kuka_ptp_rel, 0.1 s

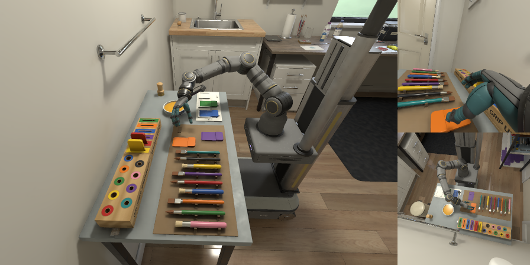R joints 51 56 78 89 12 47 -43, 512 183 97, -27 61 -75, 64 69 34, 66, tips 13 0 105, 20 79 105, 5 79 105. Torso joints 328. Base. Camera 444 789 577, 1 -75 -66, -100 -2 1

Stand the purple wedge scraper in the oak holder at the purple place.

PTP_REL {A1 1.89, A2 -1.87, A3 1.50, A4 2.33, A5 -0.98, A6 0.66, A7 -1.69}
GRIP(66.8)
